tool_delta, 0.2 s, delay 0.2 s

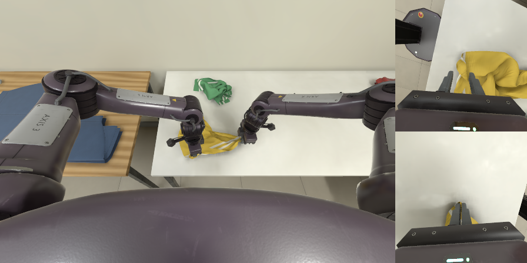R 234 690 338, 0 100 0, 3 0 -100, 3. L -20 646 267, 0 100 0, -26 0 97, 38. Base. Head 0 60. Camera 1524, 0 87 50, 100 0 0

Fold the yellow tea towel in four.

R500500500500500500502 L498489521498500500497 B500500500 E500501
